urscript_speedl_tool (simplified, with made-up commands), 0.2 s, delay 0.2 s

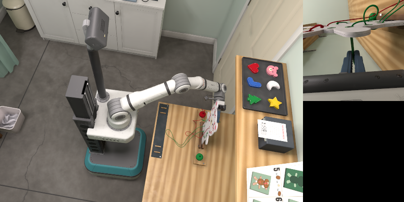R 519 1444 623, -16 18 -97, 2 98 18, 5. Base. Camera 1615, 6 89 46, 100 -7 0

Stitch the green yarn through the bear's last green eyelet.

speedl(in_tool([0.049, -0.008, -0.024, 0.00, 0.00, 0.00]), a=5)
rq_move(240)
set_base([0.000, 0.000, 0.00])
